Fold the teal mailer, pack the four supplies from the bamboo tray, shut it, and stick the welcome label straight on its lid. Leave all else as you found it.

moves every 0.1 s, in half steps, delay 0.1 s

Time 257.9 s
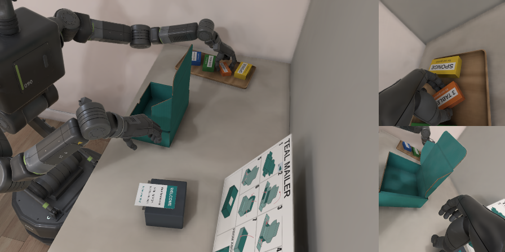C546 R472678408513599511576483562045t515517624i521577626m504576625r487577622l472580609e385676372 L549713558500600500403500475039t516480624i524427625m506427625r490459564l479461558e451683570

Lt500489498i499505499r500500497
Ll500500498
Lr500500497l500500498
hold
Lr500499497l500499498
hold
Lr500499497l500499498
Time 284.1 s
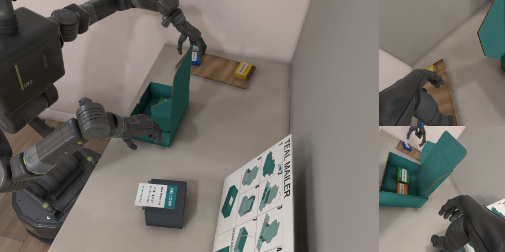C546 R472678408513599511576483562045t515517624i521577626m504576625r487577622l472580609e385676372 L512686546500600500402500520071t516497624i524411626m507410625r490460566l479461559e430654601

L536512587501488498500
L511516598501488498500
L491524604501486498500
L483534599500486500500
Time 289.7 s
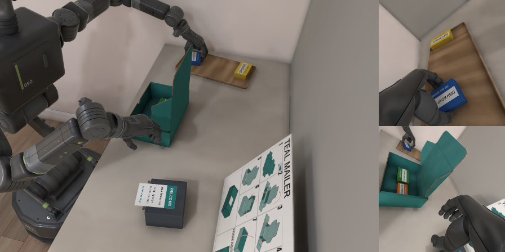C546 R471678408513599511576483562045t515517624i521577626m504576625r487577622l472580609e385676372 L515712577500600500400500506052t515488624i524421626m506421625r490460557l479460552e418650607

L497446498r500498499l500499499
L495432490
L488424477500502500500
L481424454500506500500
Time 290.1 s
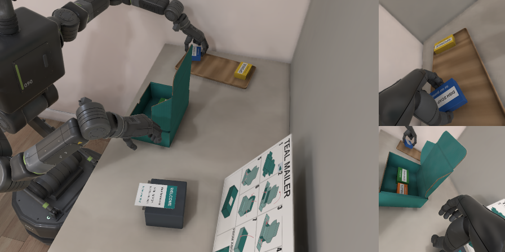C546 R471678408513599511576483562045t515517624i521577626m504576625r487577622l472580609e385676372 L514703576500600500400500506052t515488624i523421625m506421625r490458556l478458551e417649608

L472432434500510500500
L465444414500514500500
L458456403500514500500
L452466394500514500500
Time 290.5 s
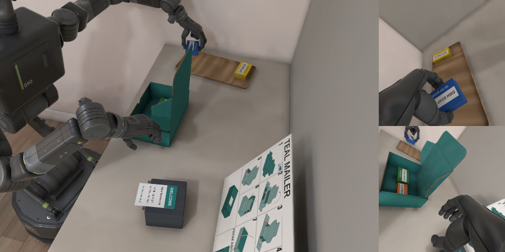C546 R471678408513599511576483562045t515517624i521577626m504576625r487577622l472580609e385676372 L509691563500600500401500513052t515488624i523421625m506421625r490458556l478458551e418649607

L445474393500514500500
L442482395500514500500
L439490396500512500500
L440494394500510500500
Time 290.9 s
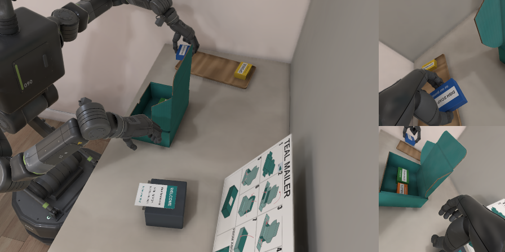C546 R471678408513599511576483562045t515517624i521577626m504576625r487577622l472580609e385676372 L499687543500600500402500521052t515488624i523421625m506421625r490458556l478458551e422651605

L444496392499508502500
L448498388499508502500
L455498384t499487499r500499500e579524442
L462498384500504500500e585528432
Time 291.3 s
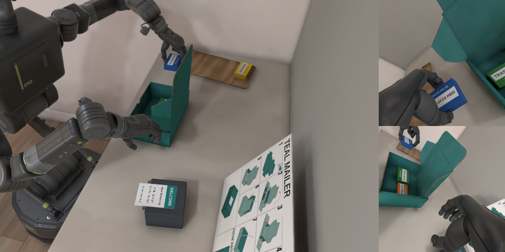C546 R471678408513599511576483562045t515517624i521577626m504576625r487577622l472580609e385676372 L488687522500600500404500527052t515488624i523421625m506421625r490458556l478458551e434655597

L467496384e589526414
L469500381e590528400
L471496380e584520392
L472500379e577518383
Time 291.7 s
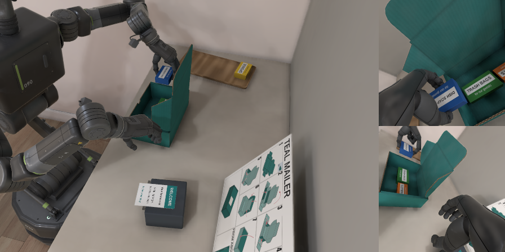C546 R472678408513599511576483562045t515517624i521577626m504576625r487577622l472580609e385676372 L482687499500600500404500528052t514488624i523421625m506421625r490457556l478458551e451660579

L476500381e566514379
L476502381e555510377
L477500383
L477500395
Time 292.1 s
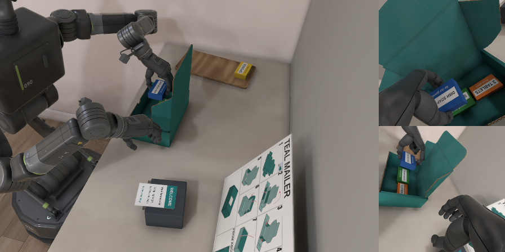C546 R471678408513599511576483562045t515517624i521577626m504576625r487577622l472580609e385676372 L478687476500600500404500528052t514488624i523421625m506421625r490457556l478458551e462662555

L479500410
L485498435
L491498457
L495498481
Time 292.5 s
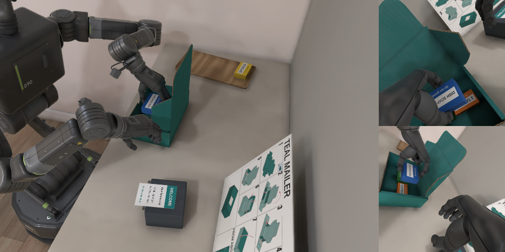C546 R471678408513599511576483562045t515517624i521577626m504576625r487577622l472580609e385676372 L474688460500600500404500528052t514488624i523421625m506421625r490457556l478458551e465663540

L497498493
Lt502487499i500505500
hold
hold
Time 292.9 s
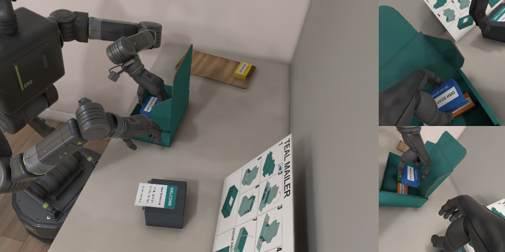C546 R471678408513599511576483562045t515517624i521577626m504576625r487577622l472580609e385676372 L474688458500600500404500528052t514487625i524421625m506421625r490457556l478458551e465663539

hold
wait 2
L498498503
hold
hold
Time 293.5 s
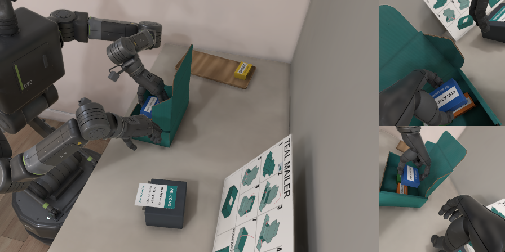C546 R471678408513599511576483562045t515517624i521577626m504576625r487577622l472580609e385676372 L474688459500600500404500528052t515487625i524421626m506421625r490457556l478458551e465663540

hold
L498510499
L498524499
L500548500t500487499
L499562502e495528513
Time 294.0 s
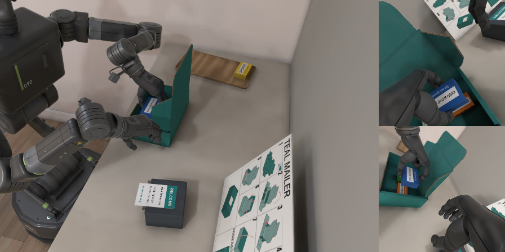C546 R471678408513599511576483562045t515517624i521577626m504576625r487577622l472580609e385676372 L474691458500600500404500528052t515487625i524421626m506421625r490457556l478458551e465665540

L499568502
L499558502
L497546501
L497536501
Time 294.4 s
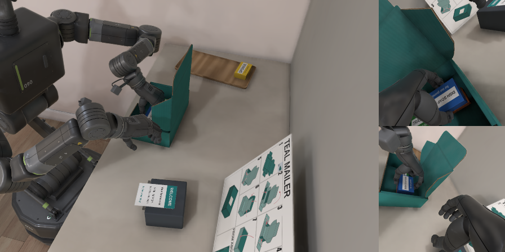C546 R471678408513599511576483562045t515517624i521577626m504576625r487577622l472580609e385676372 L474704458500600500404500528052t515487625i524421626m506421625r490457556l478458551e463671542

L498522499
L499514502
hold
hold
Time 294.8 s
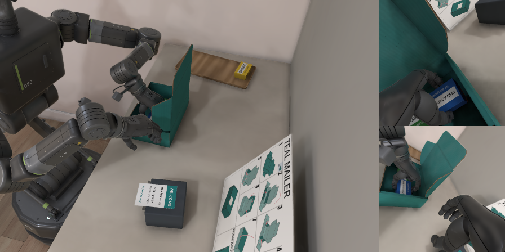C546 R471678408513599511576483562045t515517624i521577626m504576625r487577622l472580609e385676372 L474708458500600500404500528052t515487625i524421626m506421625r490457556l478458551e463673543

hold
R494496499t500497500i500502500m500503500r500503500l500502500 Lt500491499i500504500m500505499
R489494496t500492500i500508500m500509500r500509500l500506501 Lt500497500i500501500m500502500
R481492489500502500500t500487500i500513500m500514500r500514500l500513499 Lt500501500i500499500m500499500
R473490484500504500500t500483500i500517500m500517500r500517500l500515497 Lt500501500i500499500m500499500
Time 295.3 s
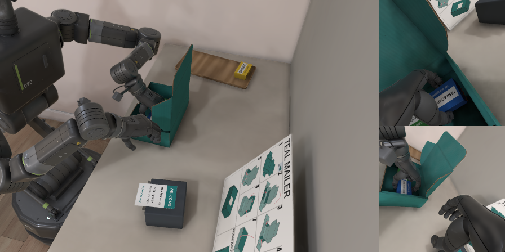C546 R470678407513599511576483562055t515512624i521581626m504582625r487582622l472584610e383676371 L474708458500600500404500528053t515488625i524420626m506420625r490457556l478458551e463673543

R467486478500506500500t500482500i500518500m500517500r500517500l500514495 L497498501t500502500i500498500m500498500
R462482475500506500500t500483499i500516499m500516500r500516499l500511495 L497490501t500502500i500497500m500498500
R460482474500506500500l500508496 L498478499t500505500i500494500m500494500r500501501l500501501
R457482474500504500500i500504499 L498462499m500494500r500500503
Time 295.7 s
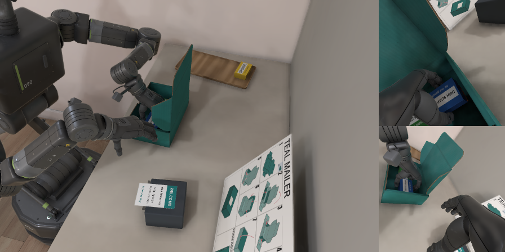C546 R464675403514599510579483559096t515491624i521603625m504603626r487604622l472601604e378677367 L474708459500600500404500528058t515490625i524417626m506418625r490457556l478458551e463672543

R457484474500504500500r500502500 L499442502t500503500r500501504l500502505
R458484473500506500500 L499426506r500503505e509460496
R458484473500506500500 L502420520r500502506
R458486473500506500500 L505426538l501501503
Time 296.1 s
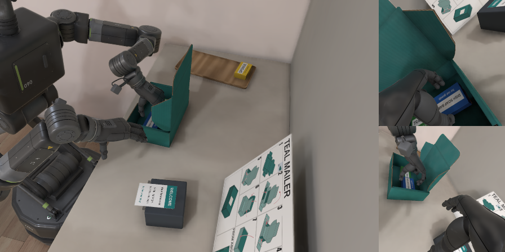C546 R456673397514598510581483556096t515488623i521606624m504606626r487607621l472604602e371677363 L474697459500600500404500528066t515494625i524413626m507413625r490460561l478460555e464666542

R459488471500506500500 L508442565r500499503l501501503
R462492470499508502500 L510462588r500500502
R463494468499508502500 L515480607l500500502
R463496468500508500500 L518490618
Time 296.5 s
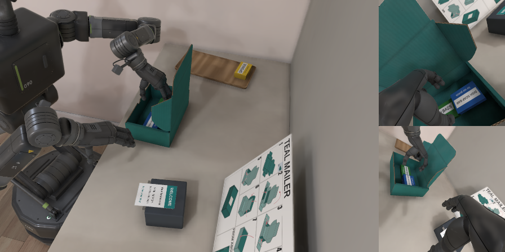C546 R449671391514599509583483553096t515488623i521606624m504606626r487607621l472604602e364677360 L476687472500600500404500528066t515494625i524413626m507412625r490460565l479462558e462662557

R464498467500506500500 L518494622e446486626
R467498469500506500500 L516496621e435482624
R475498476500506500500 L519494621500502500500e424478620
R481498484 L521496620e415478610
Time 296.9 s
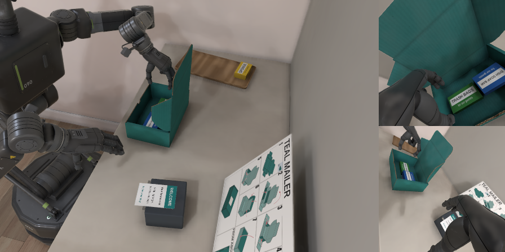C546 R442671385515599508586483549096t515488623i521606624m504606626r487607621l472604602e357677357 L480686495500600500404500528066t515494625i524413626m507412625r490460566l479461559e450660581

R487498490 L526496620500502500500
L527498619500502500500
L533496613500504500500
L541498606500504500500
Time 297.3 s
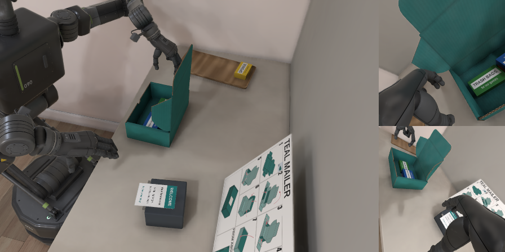C546 R440671383515598508586483548096t515488623i521606624m504606626r487607621l472604602e355677357 L485686518500600500405500530066t515494625i524413626m507412625r490460566l479461559e432654599

L557498592500506500500
L572498578500510500500
L590498561501512498500
L602498547501514498500
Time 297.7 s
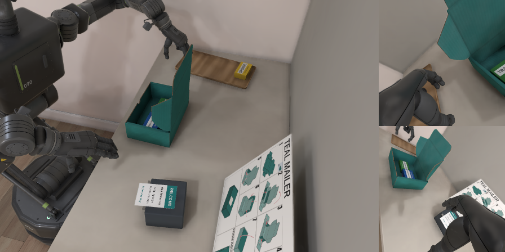C546 R440671383515599508586483548096t515488623i521606624m504606626r487607621l472604602e355677357 L497686535499600500406500535066t515494625i524413626m507412625r490460566l479461559e426652603

L611498529501516498500
L615498515500518500500
L615498499501518498500e579522435
L612496488501520498500e584516422
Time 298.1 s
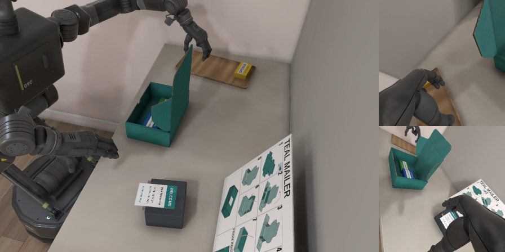C546 R440671383515599508586483548096t515488623i521606624m504606626r487607621l472604602e355677357 L519686541499600500411499545066t515494625i524413626m507412625r490460566l479461559e438657594

L599494478501518498500
R497500498 L584496476501516498500
R497498498500502500500 L562496479501512498500
L540496484501510498500
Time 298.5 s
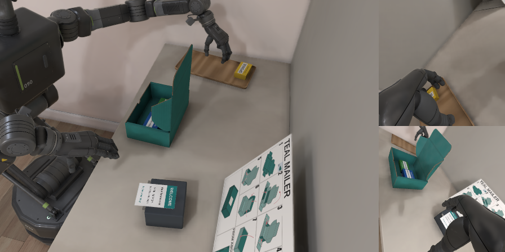C546 R441671383515599508586483548096t515488623i521606624m504606626r487607621l472604602e355677357 L538686537499600500416499555066t515494625i524413626m507412625r490460566l479461559e451659579

L518496490
hold
hold
hold
